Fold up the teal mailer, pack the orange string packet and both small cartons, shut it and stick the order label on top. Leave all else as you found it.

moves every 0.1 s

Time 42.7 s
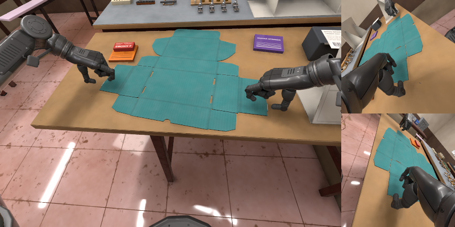C554 R558598326493600504413492549025t516518608i516575608m506543573r490540565l479539559e608581248 L428598361509600500400509499030t516484607i516422608m506456574r490460566l478461560e381559290 E521541

hold
hold
hold
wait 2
L501497499
hold
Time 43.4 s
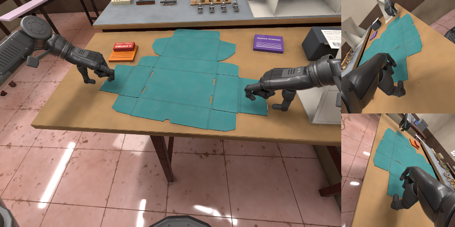C554 R558598326492600505414491549029t516516607i516578607m506543574r490540566l479539560e608582248 L428598361508600500400508499030t516484607i516422608m506456574r490460566l478461560e380559290 E521541

hold
L501499499
hold
hold
R501506498 L500506499
R501514497500500499500 L500514498
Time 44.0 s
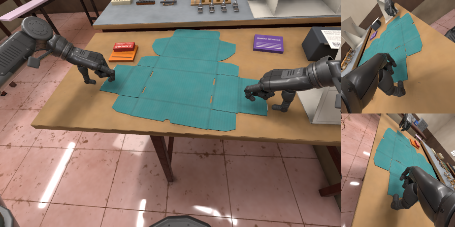C554 R558600326492600505414491549029t516516607i516578607m506543574r490540566l479539560e608582248 L428600361508600500400508499030t516484607i516422608m506456574r490460566l478461560e381559291 E521541

R500519497 L500518498
R500516498 L500516498501501500500
R500510498 L500509499
L501503499
R501502499499500500500
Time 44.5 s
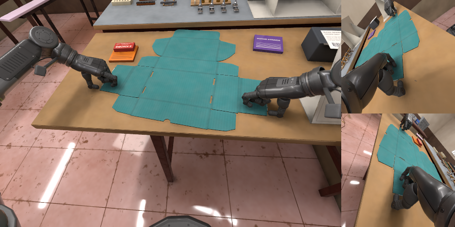C554 R558605326493600505413492549028t515517607i516578607m506543574r490540566l479539560e608585246 L428605361508600501400508500029t516484607i516422608m506456574r490460566l478461560e381561291 E521541

hold
hold
R498501500t501498500 L504502498
R495500501t501498501 L506501497
R493500501 L508501497
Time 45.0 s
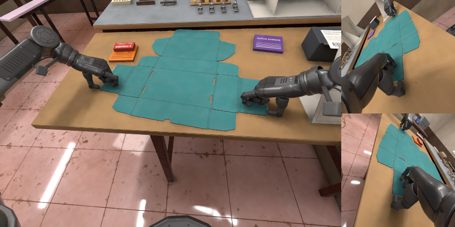C554 R557605326493600504414492550030t516516607i516578607m506543574r490540566l479539560e607585247 L429605361508600501400508500030t515484607i516422608m506456574r490460566l478461560e381561291 E521541

R493499501 L507500497e500497501
R495495500 L506495497t501500500
R496491499 L504490498
R497490499t501502499 L503490498
hold
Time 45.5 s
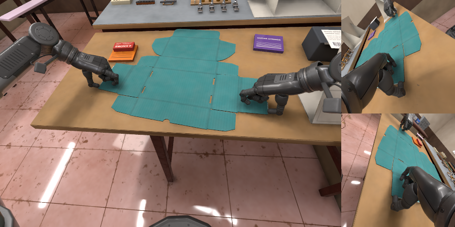C554 R556603326493600504413492549032t516513608i516578607m506543574r490540566l479539560e607584248 L430603360508600500400508500031t516486608i516422608m506456574r490460566l478461560e380559290 E521541

Rt501503498 Lt501498499
Rt501504498
Lt501497499
R497498498t501504498 L503498497
R497498497 L503498493500499499500t501496498
R497498495500499501500t501504497 L502497488t502496498
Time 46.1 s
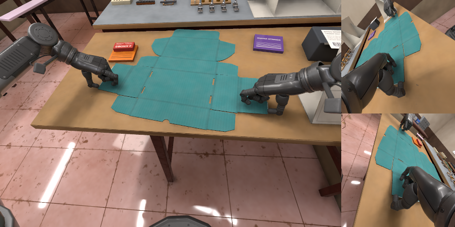C554 R556603326493600504413492549030t516515608i516578607m506543574r490540566l479539560e607584248 L430603359508600500400508500031t515486608i516422608m506456574r490460566l478461560e380559289 E521541

R496498492500498501500 L500497481500498500500
R495499489500497501500 L499498474500497500500
R495499487500496500500 L499498469500496499500t502496497
R494498486500495500500 L499498465499495499500
R494498485500495501500 L498498462499495499500t502496497
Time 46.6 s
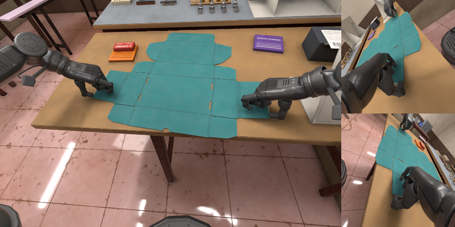C554 R556603321493600503411493544029t516516607i516578607m506543574r490540566l479539560e609585245 L428603347508600501400508494030t516484607i516422608m506456574r490460566l478461560e372553277 E521541

R493498484500495501500 L498498462500495499500t502496497
R494499485500496501500 L499498463500496499500
R494499487500496501500 L500498466499496500500
R494499488500496501500 L501499471499496500500
R493499490 L502499477499497499500
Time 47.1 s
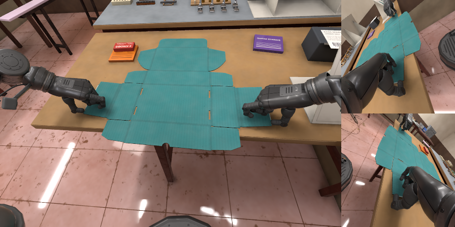C554 R555603314493600503408492537029t516516607i516578607m506543574r490540566l479539560e611586242 L425603331507600502401508487029t516483607i516422608m506456574r490460566l478461560e366540262 E521541

R494499493500498500500 L503499483500498499500
R494497496 L504497489t502498498
R493494498 L506494493
R492489499e500494504 L508489496
R490485499t502502498 L510484497
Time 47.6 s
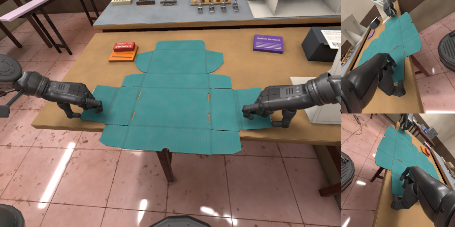C554 R554602313493600503407493536029t516516607i516578607m506543574r490540566l479539560e611585242 L424602327508600502401508485029t516484607i516422608m506456574r490460566l478461560e365537258 E521541

R488482499 L512482497
R487483499 L514483496
R485484500 L516483496
R483485500 L517485496
R483487500 L518487496
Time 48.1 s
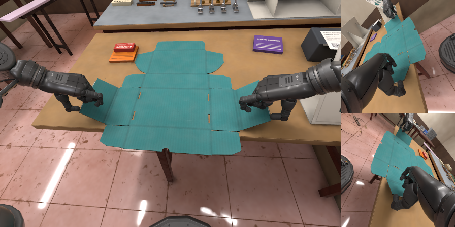C554 R549592314493600503407493536029t516516607i516578607m506543574r490540566l479539560e610581247 L429592327508600502401508485029t516483606i516422608m506456574r490460566l478461560e365537258 E521541

R483491500 L518490496t501498498
R486495500 L515494497
R492499499 Lt501500499
R498499499 L504499498t501501499
R502496498t502498500 L500495498t500502500
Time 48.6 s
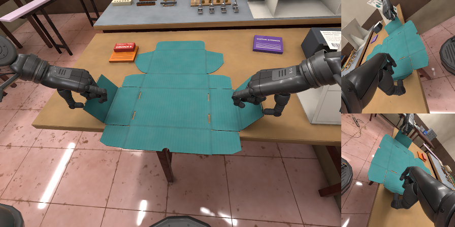C554 R545589314493600503407493536026t516519606i516578607m506543574r490540566l479539560e608579251 L433589326508600502401508485027t517481606i516422608m506456574r490460566l478461560e366538260 E521541

R512492497 L489492499t500503500
R528490495t500497500 L473490501
R533483495t499498500 L468483502t499502501
R525471496t498499500 L477470501
R513469498 L488469501
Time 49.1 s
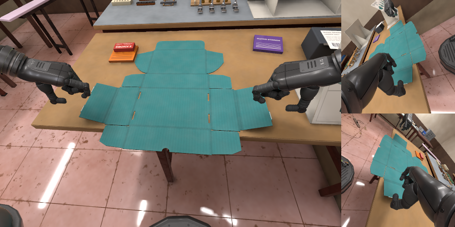C554 R556581313492600503407492536028t517517607i516578607m506543574r490540566l479539560e612575247 L423581327509600502402509485029t516484607i516422608m506456574r490460566l478461560e365535255 E521541

R505482499t499499500 L495482500
hold
hold
hold
hold
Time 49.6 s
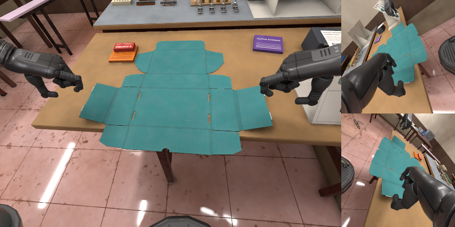C554 R557577313492600503407492536029t516516607i516578607m506543574r490540566l479539560e612573248 L421577327508600502402509485030t516484607i516422608m506456574r490460566l478461560e365535255 E521541

Lt515492502i500493502m500500505r500500501
Lt538475502i501471507m499489532r500502514l501501506
Lt550455491i503448498m497446551r497477546l497492530
Lt538441475i507448487m498403528r493425548l487459543
Lt508439467i509467484m500405492r493396512l478425522
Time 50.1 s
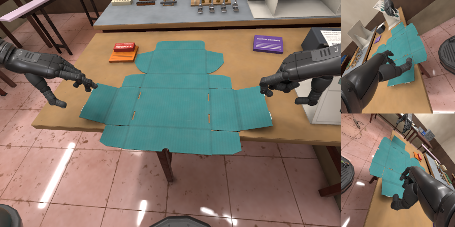C554 R557577313493600503407492536029t516516607i516578607m506543574r490540566l479539560e612573248 L421577327508600502401508485042t573431594i520365604m503382625r485412622l469438601e365535255 E521541

Lt491456472i508487489l485430497
Lt485476486i505496495m501481485l495460485
Lt491492496m500495495r500493492l501487490
Lt493498502r500499498l500494494
Rt501496504i499507503m500501504r500500501 Lt496499501m500499499r500499498
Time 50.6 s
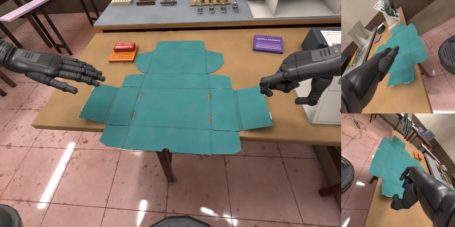C554 R557577313493600503407492536029t516516607i516578608m506543574r490540566l479539560e612573248 L421577327508600502401509485030t557397575i527357597m504347602r482356599l460379587e365535255 E521541

Rt502483512i500524507m498513524r499502514l500499505 Lt497499500
Rt501468511i503540503m497546540r497524541l499507529
Rt499458499i505539497m498577529r494565545l495540544
Rt496465488i505524494m500573507r498585521l489578523
Rt497480487i503513494r501559499l492573498
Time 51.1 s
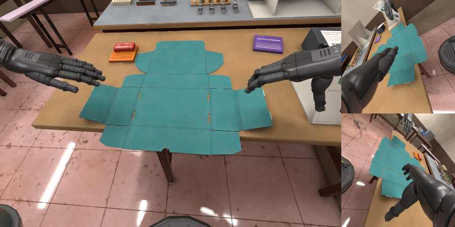C554 R557577313493600503407492536096t516471614i520624610m504615615r485600616l473579606e612573248 L421577327508600502401509485029t555396574i527357597m504346602r482355598l460377586e365535255 E521541

Rt499493492r503525492l495545479
Ri500503499r501511494l501514488
R496499499501501501500l500506493 L501500502500499500500
R475501499502510503500 L499504517501497498500
R452504500504519505500 L498510534503494496500
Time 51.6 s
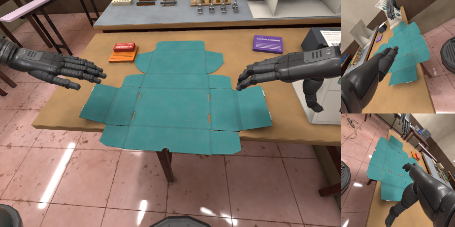C554 R550578313490599505411489544096t515464606i521630607m504630608r488631605l469625584e612574249 L421578332510599503402511482029t555396574i527357597m504346602r482355598l460377586e365536257 E521541

R438505501505523506500l500501499 L496513544505492495500
R437504501506524506500 L496514545505492495500
R437504500506524506500 L497513544505492495500
R438505500506525507500 L498513544505492495500
R437506501507525507500 L499513544505493496500
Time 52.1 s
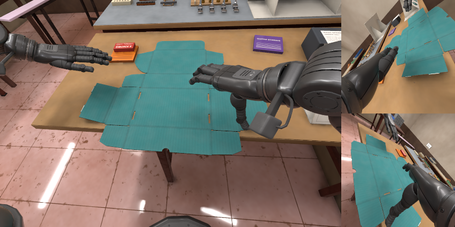C554 R517581314485597520439475575096t515464606i521630607m504630608r488631605l469625583e602581257 L420586356518597512407521470029t555396574i527357597m504346602r482355598l460377586e368546270 E521541

R439506502509525506500 L501513544504494496500
R443506502511525506500 L504514544503496498500
R447507503512525506500 L506516544502497499500
R453509504512525505500e439513519 L508518541502499500500e527522537
R457513503512523504500e448499518 L509522537e528518535
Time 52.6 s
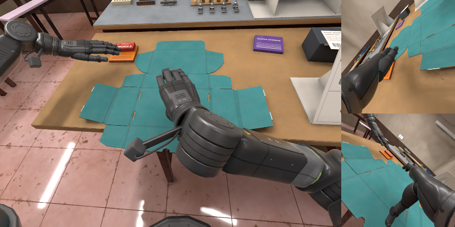C554 R489585317490590543479456587096t515464606i521630607m504630608r488631605l469625583e573589269 L422595379521596517410526466029t555396574i527357597m504346602r482355598l460377586e379559287 E521541

R473520502509515502500e475489514 L508530526
R490526502505506501500e498487508 L506537514
R500522501e507494502 L503526505
R501512499e503499499
R500506498500500500500e500502498 L500498498
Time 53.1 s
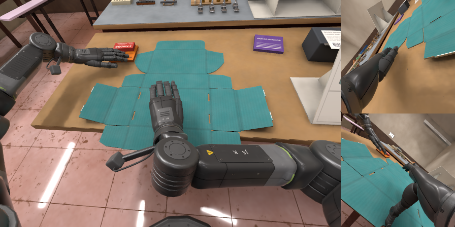C554 R484595317493587549488450586096t515464606i521630607m504630608r488631605l469625583e568585273 L424607385521596517410526466029t555396574i527357597m504346602r482355598l460377586e386565294 E521541

R500506498e500503498
R501507498
R501507499
R501507499
R501507500
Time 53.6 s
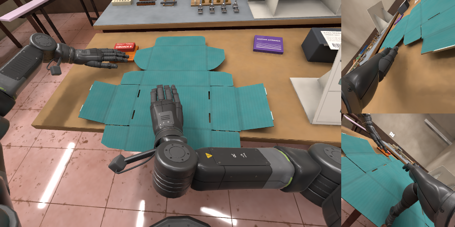C554 R484598318493587549488450586096t515464606i521630607m504630608r488631605l469625583e568587272 L424608385521596517410526466029t555396574i527357597m504346602r482355598l460377586e386565295 E521541

R501508500t501499501
R501508500
R501507500
R501506501t499500500
R502504501t499500500
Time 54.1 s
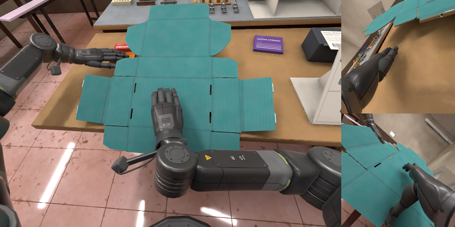C554 R484601318493587549488451586096t515463606i521630607m504630608r488631605l469625583e569589271 L424608385521596517410526466029t555396574i527357597m504346602r482355598l460377586e386565295 E521541

hold
hold
hold
Rt499501500 L522498502500510501500
L543498505500519502500
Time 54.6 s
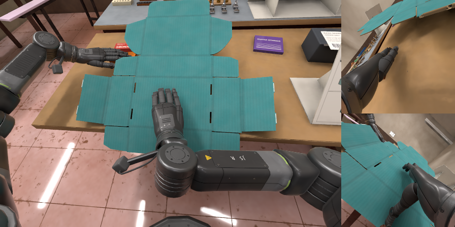C554 R485602318493587549488451586096t515463606i521630607m504630608r488631605l469625583e569589271 L429607386522596516407525474029t555396574i527357597m504346602r482355598l460377586e388566297 E521541

L557498506501522503500
L556497504501519503500
Rt499501501 L555497500500515503500
R500499499 L551497497500510502500e526499516
R500494499500500500500 L533498496500505501500
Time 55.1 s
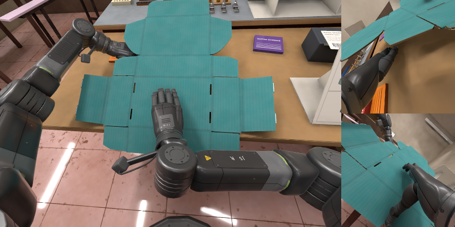C554 R484601318493587549488451586096t515463606i521630607m504630608r488631605l469625583e568589271 L456607386520597510402520501029t555396574i527357597m504346602r482355598l460377586e406567310 E521541

R500488499499500500500e497491506 L513498497
R500483498497500499500t499501501e498482510 L502499498500500499500
R499484495495500499500e499475513 L500499498500500498500
R500489486489497498500e502469513 L500499497
R500497477483494497500t501500500e505467511
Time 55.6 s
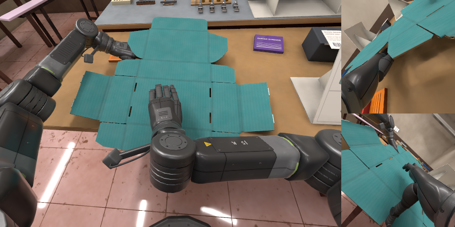C554 R484596314494593537485462591096t514464607i521630607m504630608r488631605l469625583e568579275 L457607386522597510402522501029t555396574i527357597m504346602r482355598l460377586e406567310 E521541

R501504477479492496500e506472508 L501498497499500499500
R500511482479492496500e503486504 L501499497
R500517490483494496500 L501500497
R500521495489496498500 L501498498500500499500
R500522498494498499500 L500498497
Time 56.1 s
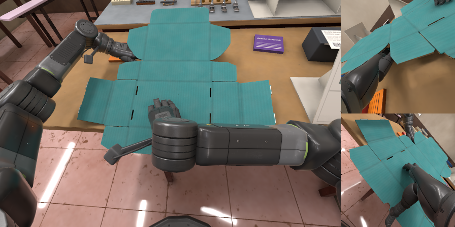C554 R484603307497599510474490596096t515464606i521630607m503633606r488631605l469625583e570573277 L458607385524597508403524501029t555396574i527357597m504346602r482355598l460377586e406568310 E521541

R501521499496499499500
R501516500m502496503 L501497498
Rm502494504
Rm503493506 Lt499499500
R501506499i501498501m503492506
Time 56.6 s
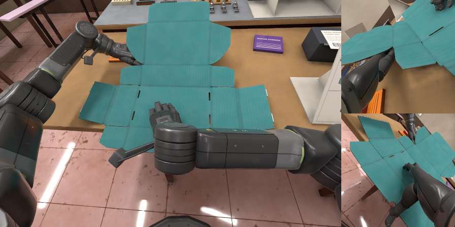C554 R484607307497599511473489596096t515464606i521631606m502635605r488631604l469625583e570576276 L458608385524597509403524501029t555396574i527357597m504346602r482355598l460377586e406568310 E521541

Lt500499500
Rm503491507
Ri500498501m504490507 L502500495497498495500t501501500
Rm504489507 L503504489493496489500
Ri500498501 L504508484491495485500t501500500
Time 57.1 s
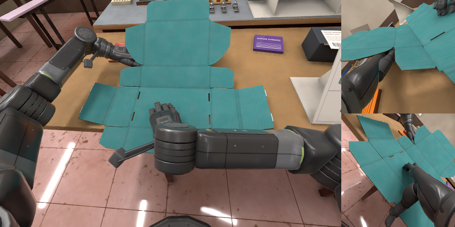C554 R484607307497599510473489596096t515464606i522629607m504633607r488631605l469625583e570576276 L459609382534594504406534496029t554396575i527357597m504346602r482355598l460377586e405570308 E521541

Rm503489507 L505508482491495484500t500500499
Rm503489507 L504502481492499488500t503500499
Rm503489506 L503494481495504494500
Ri500501500 L502487480498506500500t505501499
Rt499500500 L500485478499506504500t506501499
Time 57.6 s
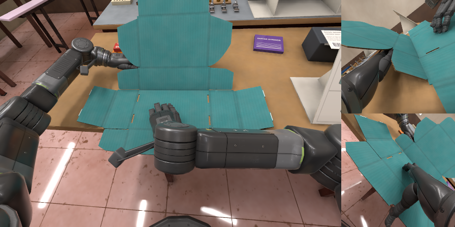C554 R484607307497599510473490596096t516464606i521629607m506630608r488631605l469625583e570576276 L460608373545589493411545493028t550395575i527357597m504346602r482355598l460377586e400575304 E521541

Rm501491505 L497487476500506506500e485489493
L496490475501507507500t508502498e484488492
Rm500492505 L496493475501507508500t509503498
L496498475501506509500
L495502475503505510500
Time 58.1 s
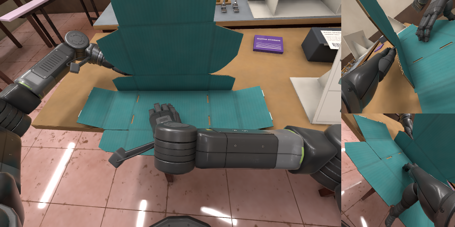C554 R483607307497599510473489596096t515464606i521629607m506629609r488631605l469625583e570576276 L458604362533594490406533502028t553395573i527357597m504346602r482355598l460377586e393570300 E521541

Rm499494504 L494506474506503509500t509503500
L495507480505502506500t510504501
Rm498494504 Lt508504502
Rm498494504
Rm498495504 L500501499501501500500
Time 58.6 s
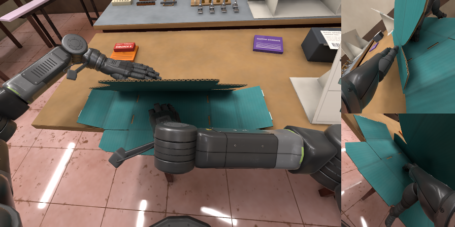C554 R483607307497599510473489596096t515464606i521629607m505629609r488631605l469625583e570576277 L456606356526596493404527505030t558396573i527357597m504346602r482355598l460377586e387568296 E521541

Lt503503502
Lt503502502
Rm498496504 Lt503503502
L501499502500500500500t504503502
Rm498496503 L503496513497499497500t503502502
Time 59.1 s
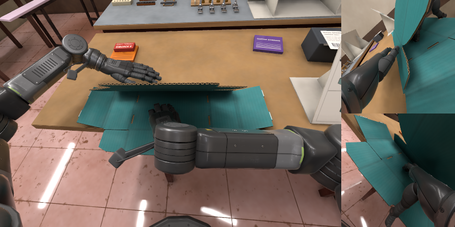C554 R483607307497599510472489596096t515464606i521629607m504629609r488631605l469625583e570576277 L457606357527596493404528505031t560398574i527357597m504346602r482355598l460377586e387568296 E521541

L505494523496498493500t499500502
L507496527497496490500t499500501
Rm499497503 L507500526499495490500t498500500
L506505525500494491500
L501506524501492494500t500500499
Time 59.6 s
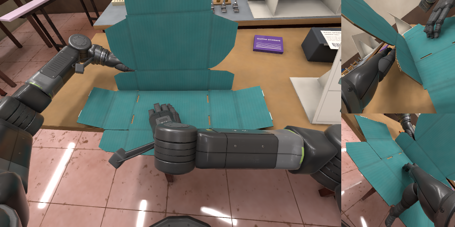C554 R483607307497599510472489596096t515464606i521629607m504629608r488631605l469625583e570576276 L460606371543590491410543496031t557398575i527357597m504346602r482355598l460377586e397573303 E521541

R502505500 L487502522503488500500t499499499e497497499
L472493519504483505500t498498499
Rm498498503 L463486514505480508500
L462485509504480508500
L464484502503479505500
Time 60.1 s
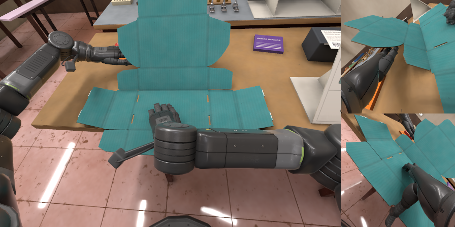C554 R483607307497599510472490596096t515464606i521629607m503631608r488631605l469625583e570576276 L444602379534593509412536470029t555396574i527357597m504346602r482355598l460377586e389568297 E521541

L468485494502479502500
Rm499496503 L471485482501479501500
L477486471500483501500
L484487459498490503500
Rm500495503 L490489451496496506500
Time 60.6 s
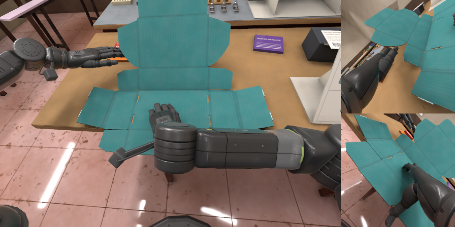C554 R484607307497599510473490596096t515464606i521630607m503632608r488631605l469625583e570576277 L431596366527595518422532446029t555396574i527357597m504346602r482355598l460377586e372554277 E521541

L493491448495499507500
L494490448495500507500
L499484452493505507500e493472471
Rm500494503 L505478457491510507500
Ri499500500 L511473465489515506500
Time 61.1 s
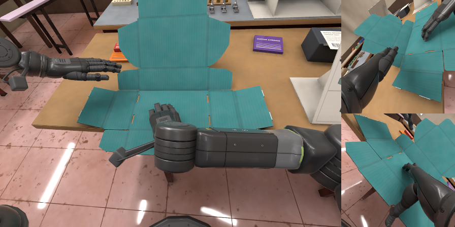C554 R484607308497600509473490596096t515464606i522630607m504632607r488631605l469625583e570576277 L430589342515599505415516450029t555396574i527357597m504346602r482355598l460377586e367537261 E521541

L513475474489515505500
Rm500493504 L509484487493510503500
L503494496
Rt501500500 L501498499499501500500
hold
hold
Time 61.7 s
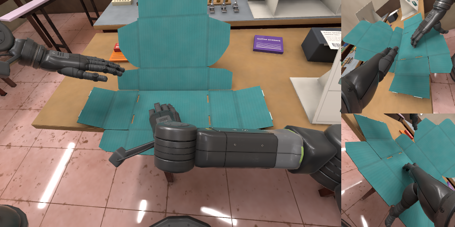C554 R484607307497600509473490596096t516464606i521630607m504631607r488631605l469625583e570576277 L433583336511599495409509459029t555396574i527357597m504346602r482355598l460377586e367539264 E521541

Rm500493505 Lt508504501i499501501m500501501
Rt499500500i500500499m500492505 Lt527527512i497504505m500504503r500501501l501500499
Lt527560529i496509508m500510506r502505504l503499499
Lt501590538i495511508m500515504r504507504l506498499
Lt456601527i497509505m500514502r504511505l508499500
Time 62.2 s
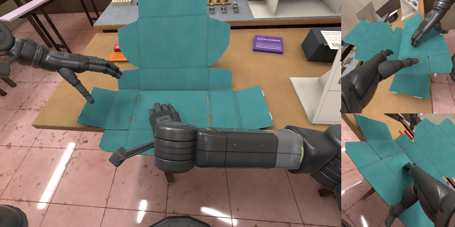C554 R484607308497600509473490596096t515464606i521630606m504631607r488631605l469625583e570576277 L433583336512599495409509459091t577470611i522368605m504361608r485362602l464376584e367539264 E521541

Ri500500501 Lt437582505m500512500r503508503l506499499
Lt449544494
Rm500491505 Lt474521489r501502500
Lt494509492
Rt500501501i500498501m500492505r500498501l501499502 Lt497503497i500501501m500501501r500502501l501502502
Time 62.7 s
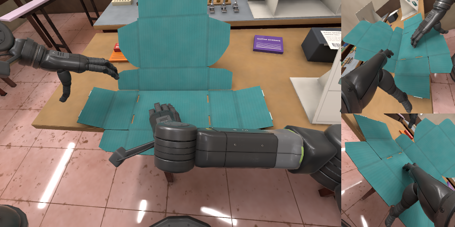C554 R484607308497600509473490596096t515464606i521630607m504631607r488631605l469625583e570576277 L433583336512599495409509459096t518536607i521370607m504370608r488370604l470377586e367539264 E521541

R502496498498501500500t500507506i500493506m500491507r500492506l502494507 L511495499500504503500t498494505i500506506m500507506r500507506l502506507
R502485495501500500500t500512510i500488510m500487511r500488510l503490511 L524489498500510508500t497488509i500512510m500512510r500511510l502510510
R504476492503499501500t500511509i500488510m500487510r500489509l502491510 L533484497501514511500t499489508i500511509m500512509r500511509l501512510
R507473489505497502500t500508506i500487509m500488509r500488508l501489509e508487502 L535483497501515511500t500492506i500512509m500512509r500512508l501512509
R511476484506494503500t500505503i500486508m500488508r500487508l500489509e517489498 L535482496501515511500t500495503i500512508m499512508r500513508l500510507
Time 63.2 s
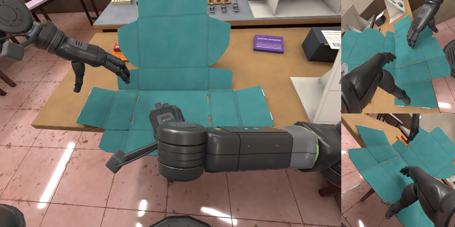C554 R485598304495599515471484594096t515477617i521614620m504615621r488615617l472611597e572573277 L445577335496600495403495478096t515523617i521385619m504385621r488385617l472393601e373554279 E521541

R515482480507492503500t500504502i500486507m500487506r500488506l500490507 L535483496501515511500t500496502i500513507m499512506r500512506l500509506
R518487478507490503500t500504502i500487504m500487503r500488503l500490506 L535486496501514511500t500497502i500515505m500513503r500512503l500508504
R519490477507489503500t500506503i500489502m500487501r500488501l500492505 L535492497501512510500t500494503i500514502m500513500r500511501l501506503
R518495478509489504500t500508504i500490500m500488500r500488500 L533500497501509507500t500492504i500510500m500512500r500512500
R517501481510490505500t500510505i500489500m500489500r500488500 L531507498500507505500t500491504i500510500m500512500r500513500
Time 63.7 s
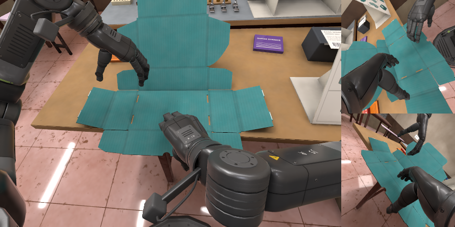C554 R494593294485595527456469584093t515486622i521593626m504594625r488594622l472598606e587573270 L462574334479598499402479498093t515514622i521406625m504406625r488405621l472403606e393563302 E521541

R514508485511491506500t500511503i500489500m500488500r500488500l501496502 L528514499500504503500t500489503i500505500m500511500r500512500l500504502e519505513
R512513490512492507500t500511502i500489500m500488500r500488500l501492503 L525518500t500490502i500506500m500505500r500506500l500508503
R511518492512493508500t500509501i500489500m500488500r500488500l501491503 L522521499t500491500i500505500m500504500r500503500l500509503
R510520494512494509500t500510500i500489500m500489500r500489500l500490502 L520522499t500490500l500503501
R509518497512495509500t500510500i500495500m500495500r500495500l500488501e524524457 L514523500t500489500l500502500
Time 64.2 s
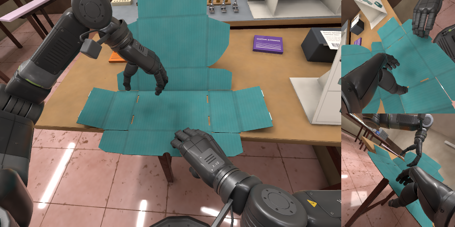C554 R499601291468584544452446569057t515503625i521576626m504575626r488576622l473585610e603585252 L473584335477597500403478501067t515498624i521415625m504415625r488414621l472411609e401567307 E521541

R509516501512496508500t500509500i500496500m500497500r500497500l500489500 L508524499t500495501i500504500m500502500
R507510507510498506500t500509500l500497500 L502525499t500501500i500501500m500500501l500501500
R505504513507500505500t500510500l500497500 L500525499t500498500m500499500
R504499517506501504500t500510500 L500525499t501488499i500505499m500503499
R504498518505502504500t501508499i500495499m500497499 L500523499t501475498i500512499m500507499
